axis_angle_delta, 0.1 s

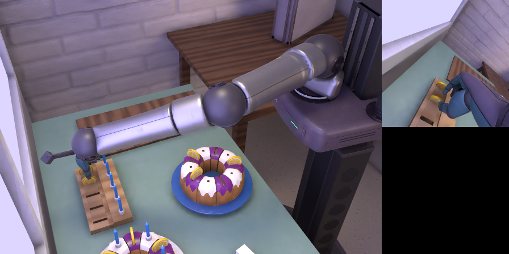R 723 -78 69, 0 0 -100, 9 -100 0, 9, tips 15 30 124, 15 64 126, 7 44 74, -10 40 66, -21 39 59. Base. Camera 658 795 945, -21 -73 -65, -96 29 0

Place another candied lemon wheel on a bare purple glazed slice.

position: -0.1 0.1 -1.3; rotation: -0.03 0.03 -1.00 2.0; thumb: 0.0 0.0 0.0; index: 0.0 0.0 0.0; middle: 0.0 0.0 0.0; ring: 0.0 0.0 0.0; little: 0.0 0.0 0.0
